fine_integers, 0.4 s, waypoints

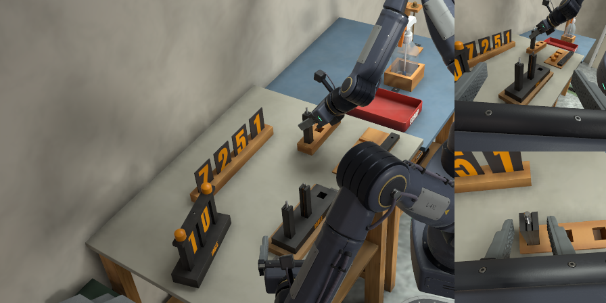R 514 -212 105, 68 -18 -71, -26 -97 0, 42. L 373 333 240, 29 -95 -12, -96 -29 0, 110. Base. Camera 56 1143 1259, 36 -67 -65, -92 -37 -13
51430,-21222,10494,27901,-3654,11561,4248,37337,33347,24028,15276,-11316,13541,11000,0,0,0

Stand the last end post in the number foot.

52696,-21529,9150,27922,-3515,11620,4248,37306,33405,24031,15278,-11286,13509,11000,-24,-33,-4
